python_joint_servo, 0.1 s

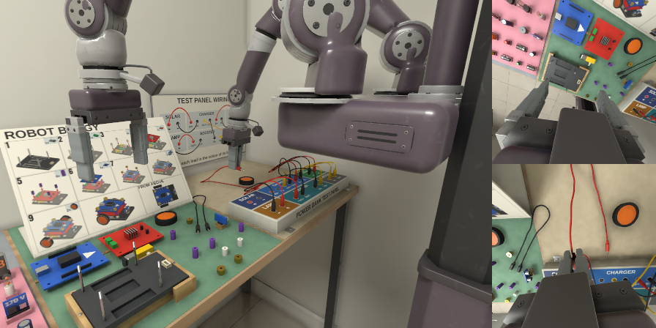R joints -23 44 32 78 -1 20 12, 470 -16 116, 9 3 -100, 20 -98 -1, 11. L joints 41 5 48 98 0 29 -23, 309 401 233, 1 0 -100, 30 -95 0, 94. Torso joints 828. Base. Camera -158 550 358, 68 -68 -27, -70 -71 1
right.servo_j([-0.400, 0.769, 0.564, 1.362, -0.013, 0.345, 0.213])
right.gripper.move(0.011)
left.servo_j([0.708, 0.089, 0.838, 1.705, 0.004, 0.502, -0.406])
left.gripper.move(0.094)
torso.move(0.828)
base.move(0.000, 0.000, 0.000)

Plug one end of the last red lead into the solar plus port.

right.servo_j([-0.486, 0.799, 0.564, 1.331, 0.011, 0.306, 0.246])
right.gripper.move(0.009)
left.servo_j([0.708, 0.087, 0.838, 1.707, 0.005, 0.502, -0.407])
